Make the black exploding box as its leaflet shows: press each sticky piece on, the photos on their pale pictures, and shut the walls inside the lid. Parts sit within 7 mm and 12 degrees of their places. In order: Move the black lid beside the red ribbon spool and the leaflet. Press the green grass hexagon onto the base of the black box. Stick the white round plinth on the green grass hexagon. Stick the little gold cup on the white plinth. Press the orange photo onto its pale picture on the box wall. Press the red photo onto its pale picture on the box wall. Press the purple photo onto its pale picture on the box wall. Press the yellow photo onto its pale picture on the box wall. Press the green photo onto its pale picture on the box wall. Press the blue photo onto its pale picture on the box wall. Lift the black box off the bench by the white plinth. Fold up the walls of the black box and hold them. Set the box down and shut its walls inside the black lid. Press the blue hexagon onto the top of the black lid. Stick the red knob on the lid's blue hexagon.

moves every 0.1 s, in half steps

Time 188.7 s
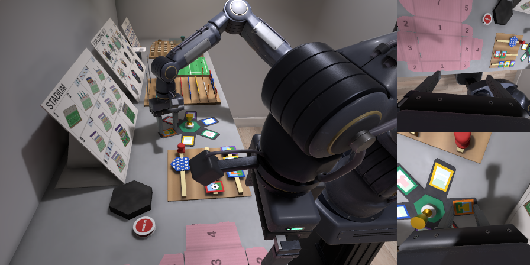C535 R476642458500600500411500454045e535552500 L523584315499597526495474596110e596518329

R503498501500500500497
hold
R500500500500500500497
R500500500
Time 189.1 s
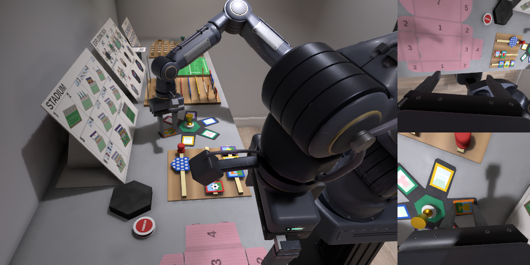C535 R476642458500600500411500454039e535552500 L523584315499597526495474596110e596518329

R502500499500500500497
R503504501
R503508501
R501512502
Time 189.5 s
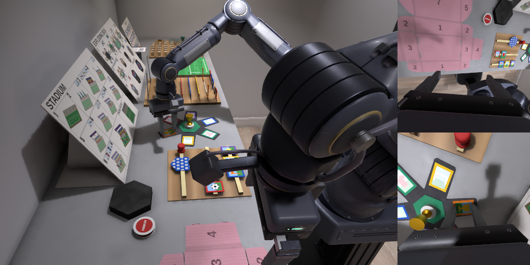C535 R476643458500600500411500454036e534552500 L523584315499597526495474596110e596518329

R500512500
hold
hold
hold
hold
